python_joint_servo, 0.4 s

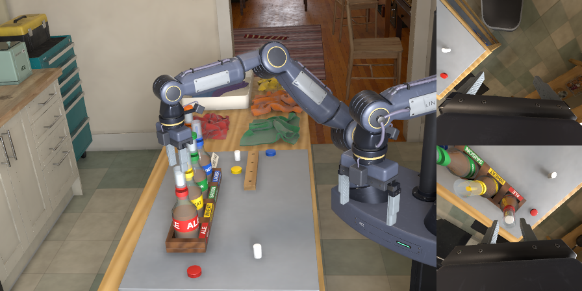R joints 23 33 12 55 -26 87 -13, 535 -442 1138, 0 0 -100, 0 100 0, 46. L joints -23 18 3 88 -19 83 30, 429 120 1189, 0 0 -100, 0 100 0, 110. Torso joints 585. Base. Camera 1246 708 1829, -54 -72 -43, -77 63 -9
right.servo_j([0.408, 0.578, 0.204, 0.965, -0.451, 1.521, -0.234])
right.gripper.move(0.046)
left.servo_j([-0.397, 0.318, 0.050, 1.542, -0.333, 1.445, 0.516])
left.gripper.move(0.110)
torso.move(0.585)
base.move(0.000, 0.000, 0.000)

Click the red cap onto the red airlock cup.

right.servo_j([0.328, 0.601, 0.203, 0.854, -0.460, 1.627, -0.201])
right.gripper.move(0.049)
left.servo_j([-0.397, 0.319, 0.050, 1.541, -0.333, 1.446, 0.515])
base.move(0.000, 0.000, 0.001)
